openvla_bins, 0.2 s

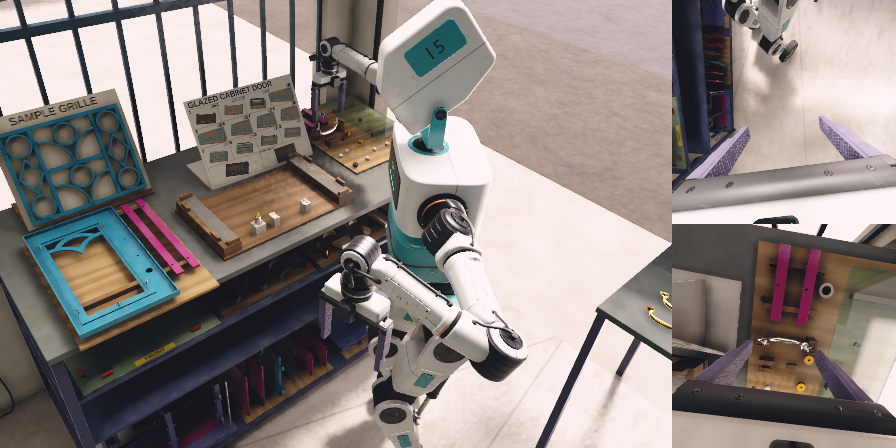R -31 -424 2201, -5 79 61, 76 -36 53, 115. L 33 262 1222, -5 79 62, 80 40 -45, 128. Base. Camera 1123, 4 -79 -61

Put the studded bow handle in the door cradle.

128 130 132 128 128 128 230 128 128 128 128 128 128 255 128 128 128
